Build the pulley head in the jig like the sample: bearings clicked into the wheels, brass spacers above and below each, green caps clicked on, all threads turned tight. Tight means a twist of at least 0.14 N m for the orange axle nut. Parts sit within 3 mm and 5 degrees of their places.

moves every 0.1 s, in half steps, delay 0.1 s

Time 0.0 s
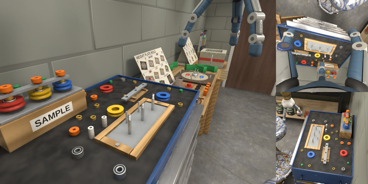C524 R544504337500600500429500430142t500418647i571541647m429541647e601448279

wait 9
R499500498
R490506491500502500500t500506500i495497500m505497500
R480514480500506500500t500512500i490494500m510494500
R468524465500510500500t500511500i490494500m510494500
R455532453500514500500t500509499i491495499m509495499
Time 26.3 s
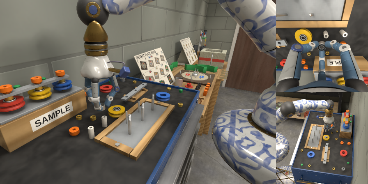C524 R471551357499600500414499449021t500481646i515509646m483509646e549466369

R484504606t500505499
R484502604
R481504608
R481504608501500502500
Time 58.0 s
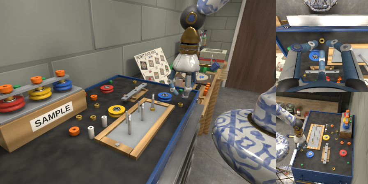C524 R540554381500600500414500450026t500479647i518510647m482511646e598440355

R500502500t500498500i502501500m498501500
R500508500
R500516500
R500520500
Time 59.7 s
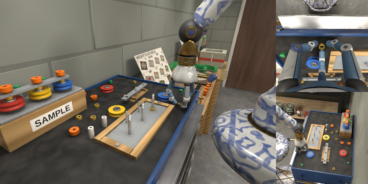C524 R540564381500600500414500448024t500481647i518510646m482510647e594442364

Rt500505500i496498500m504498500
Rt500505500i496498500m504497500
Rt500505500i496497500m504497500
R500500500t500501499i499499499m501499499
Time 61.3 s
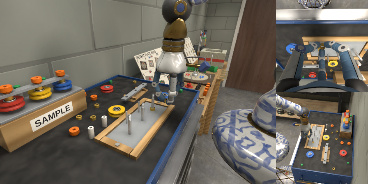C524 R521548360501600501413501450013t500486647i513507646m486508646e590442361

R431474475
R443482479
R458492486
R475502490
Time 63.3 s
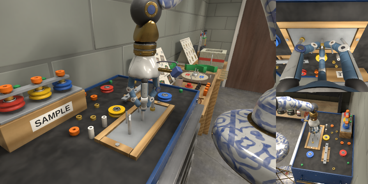C524 R504552354500600501413501450014t500486647i513508646m486508646e573450371

R500536500
R500528500
R500522500
R502512499
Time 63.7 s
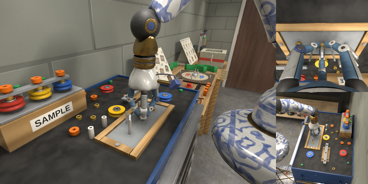C524 R504559354501600501413501450014t500486647i513508646m486508646e569452372

R502506499
R500502500
hold
hold
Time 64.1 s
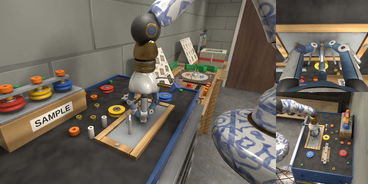C524 R504561354500600501413501450014t500486647i513508646m486508646e568453372

hold
R500500500500496500500t500502499i499499500m502499499
R500500500500494500500t500499500i499500500m501500500
Ri501501500m499500500
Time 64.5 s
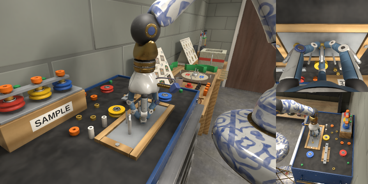C524 R504561354500600501414501448014t500486647i513508646m486508647e568453372

Rt500498500i501501500m498501500
Rt500498500i502501500m498501500
R500496500t500497500i503502500m497502500
R500484500498502501500t500495500i503502500
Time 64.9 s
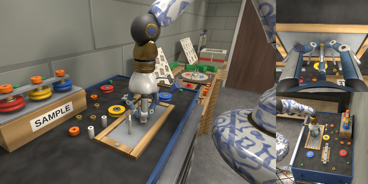C524 R504561354500600501415501448018t500484647i515509647m484509647e568453372

R500468500500506500500
R500446500i502501500
R501428502500502500500
R500414511
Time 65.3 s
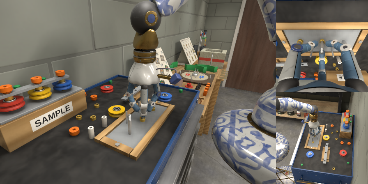C524 R503553353500600501413500450025t500479647i518510646m482510647e571451371

R499414526500502500500
R494448558500506500500e520496514
R493490588499508498500
R491514606499508498500
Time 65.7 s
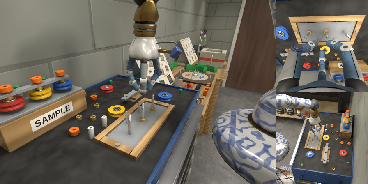C524 R503539362500600500412500452026t500479647i518511646m482510647e579447369

R491518606500508500500
R492518603500508500500
R493520605500510500500
R491522606503510501500
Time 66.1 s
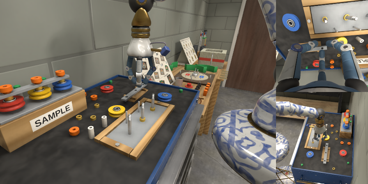C524 R501543384501600499410500457026t500479647i518511646m482510647e577451378

R492520603503508501500
R492518603502508499500
R492520603502510499500
R490520604501510502500
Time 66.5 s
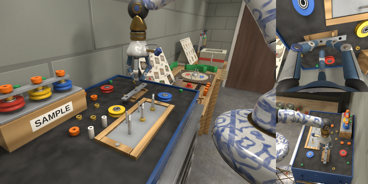C524 R499547406501600500407501463026t500479647i518511646m482510647e574457388

R492520603501508502500
R493520605503508501500
R491518602503508501500
R492516586503508501500
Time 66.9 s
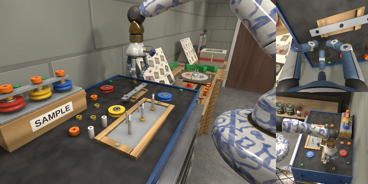C524 R498552427501600500405501469026t500479647i518511646m482510647e571465397

R494512569500506500500
R495508544500504500500
R497504527503502501500
R499502515503502501500
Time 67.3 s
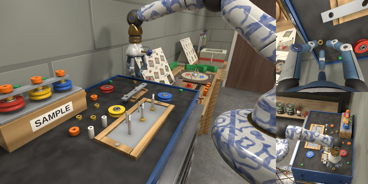C524 R496554440501600499404500473026t500479647i518511646m482510647e567474404

R499500509
hold
hold
hold
R500508500t500498500i502501500m498501500
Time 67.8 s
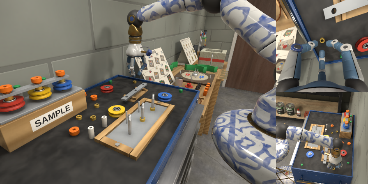C524 R496554442500600500404500474026t500479647i518511646m482510647e566475404

R500518500e503508507
R500522500e502510510
R500522500
R502522499
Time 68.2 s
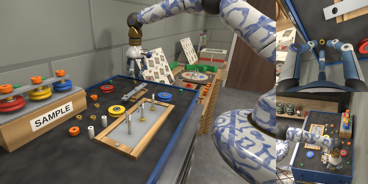C524 R496557442500600500404500474029t500477647i520511646m481511647e567476405

R501522497
R500520500
R500518500
R500514500
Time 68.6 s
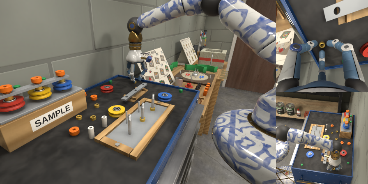C524 R496562442500600500404500474030t500477647i520512647m480511647e566477406

R500508500
hold
hold
R500502500500498500500t500505500i496498500m505498500
R500500500500494500500
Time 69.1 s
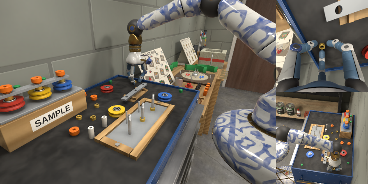C524 R496564442500600500404500474030t500477647i520512646m480511647e566478406

Rt500505500i496498500m505497500
Rt500505500i496497500m505497500
Rt500505500i496497500m505497500
Rt500505500i496497500m505497500
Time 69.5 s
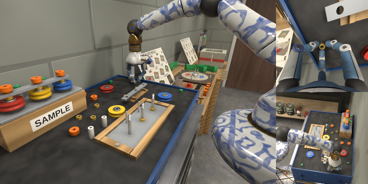C524 R496564442500600500404500471019t500483647i516509647m486509647e566478407

Rt500501500i498499500m501499500
R501500497t500503498i495498497m505497497
R500494496500502500500
R500486489500504500500t500504498
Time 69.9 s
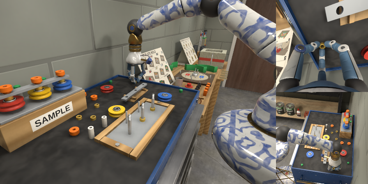C524 R496563442500600500404500471014t500485647i514508647m487507647e566478406

R499478468
R499476447500498500500
R498476422500494500500i497498499
R498476404500494500500
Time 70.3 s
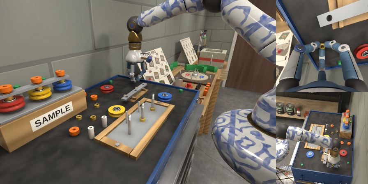C524 R496560436500600501404500472013t500486646i514508646m488507647e567473403

R498478394499492498500
R498478392497492499500
R498478392497492499500
R499480396500492500500
